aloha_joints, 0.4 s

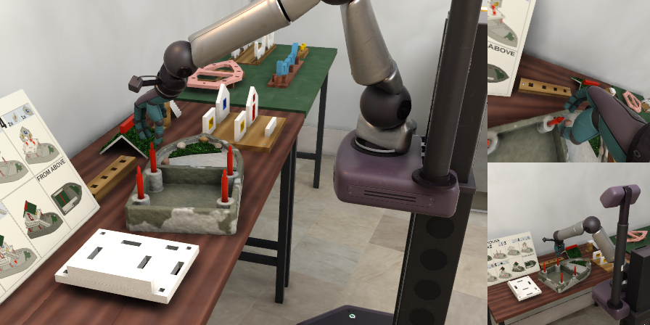R joints -54 34 -38 93 -16 37 65, 586 165 154, 0 -2 -100, 88 -48 1, 33, tips 15 23 124, 23 71 125, 7 71 125, -10 40 66, -21 39 60. Torso joints 645. Camera 50 1208 635, 25 -87 -43, -96 -29 1
[-0.945, 0.596, -0.667, 1.619, -0.283, 0.652, 1.131, 0.35, 0.015, 0.023, 0.124, 0.023, 0.071, 0.125, 0.007, 0.071, 0.125, -0.010, 0.040, 0.066, -0.021, 0.039, 0.060, 0.645]

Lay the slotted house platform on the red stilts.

[-0.926, 0.487, -0.565, 1.583, -0.273, 0.687, 0.918, 0.37, 0.015, 0.021, 0.124, 0.023, 0.072, 0.125, 0.007, 0.072, 0.125, -0.010, 0.040, 0.066, -0.021, 0.039, 0.059, 0.645]
